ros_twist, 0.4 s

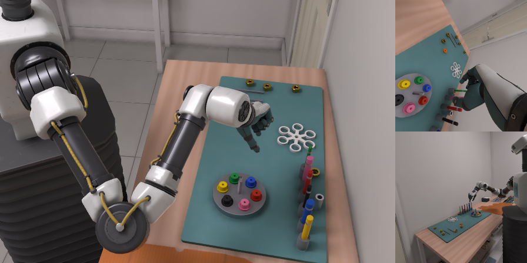R 466 -322 205, 34 -22 -91, 54 84 0, 25, tips 15 19 124, 15 74 125, 6 44 74, -10 40 65, -21 38 59. Base. Camera 30 -974 970, 28 66 -69, 92 -39 0

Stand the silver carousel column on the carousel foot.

twist: {linear: {x: 0.146, y: -0.131, z: -0.002}, angular: {x: 0.36, y: 0.47, z: -0.29}}
gripper: {position: 0.024}
thumb: {thumb_x: 0.000, thumb_y: 0.000, thumb_z: 0.000}
index: {index_x: 0.000, index_y: 0.000, index_z: 0.000}
middle: {middle_x: 0.000, middle_y: 0.000, middle_z: 0.000}
ring: {ring_x: 0.000, ring_y: 0.000, ring_z: 0.000}
little: {little_x: 0.000, little_y: 0.000, little_z: 0.000}
cmd_vel: {linear: {x: 0.000, y: 0.000}, angular: {z: 0.000}}
